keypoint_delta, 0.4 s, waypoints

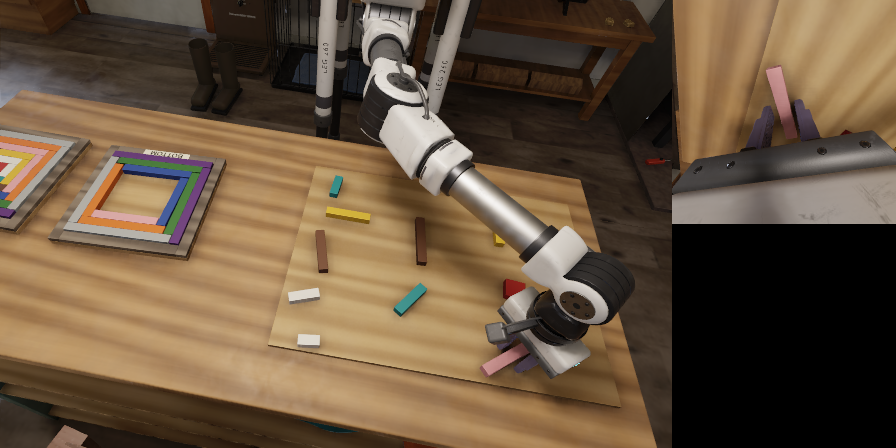R 320 612 224, 1 100 1, -45 0 89, 31. Base. Camera 641, 5 79 61, 100 -6 0

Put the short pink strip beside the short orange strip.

R500500500490501520510501480
